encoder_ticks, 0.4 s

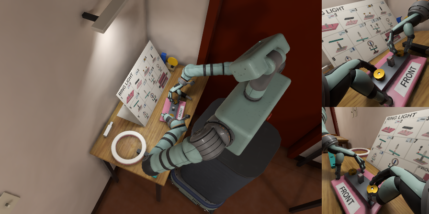R joints 25 29 -42 77 105 -60 -5, 377 -59 46, -46 44 -77, 69 72 0, 17, tips 8 23 104, 21 50 104, 5 56 106. L joints 31 37 -84 107 5 -67 136, 328 45 25, 5 -42 -91, -100 -8 -2, 76, tips 15 4 105, 20 -83 106, 9 -85 103. Torso joints 343. Base. Camera -49 609 1364, 31 -38 -87, -77 -64 1
2331,2374,1567,2921,3242,1360,1994,17,8,23,104,21,50,104,5,56,106,2402,2471,1094,3264,2102,1287,3592,76,15,4,105,20,-83,106,9,-85,103,343,0,0,2048

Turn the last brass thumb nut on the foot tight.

2099,2316,1670,3155,2621,1570,2516,0,18,50,93,18,39,100,5,38,97,2405,2468,1090,3252,2111,1300,3589,75,13,3,105,20,-83,106,5,-83,106,341,0,0,2048
